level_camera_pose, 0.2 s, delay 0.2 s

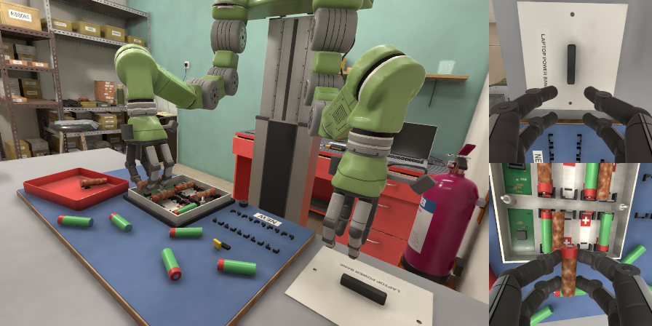R -196 224 543, 15 98 -9, 83 -17 -53, 12, tips 18 -15 146, 18 13 146, -18 11 145, -18 -17 145. L 191 225 366, 0 100 0, -61 0 -79, 31, tips 19 24 147, 18 -24 147, -18 -24 146, -18 24 146. Base. Camera 314, 2 28 96, 100 -9 0
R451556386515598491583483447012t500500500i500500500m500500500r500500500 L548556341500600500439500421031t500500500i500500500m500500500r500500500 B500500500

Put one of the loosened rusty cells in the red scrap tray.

R427556389507600496589492454000t500514494i500481491m500484492r500517493
